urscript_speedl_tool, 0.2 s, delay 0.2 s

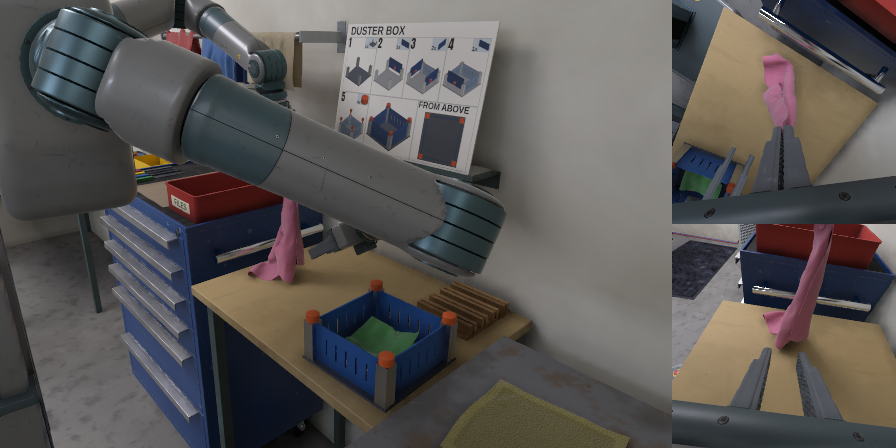R -29 448 1013, -55 57 61, 74 0 67, 35. L -119 317 1148, 14 99 -3, 18 0 98, 2. Base. Camera 1428, 0 36 93, 100 -1 0

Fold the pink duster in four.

speedl(in_tool([-0.002, 0.001, 0.003, 0.00, 0.00, 0.00]), a=5) # right
rq_move(186) # right
speedl(in_tool([-0.005, 0.002, 0.003, 0.00, 0.00, 0.00]), a=5) # left
rq_move(246) # left
set_base([0.000, 0.000, 0.00])
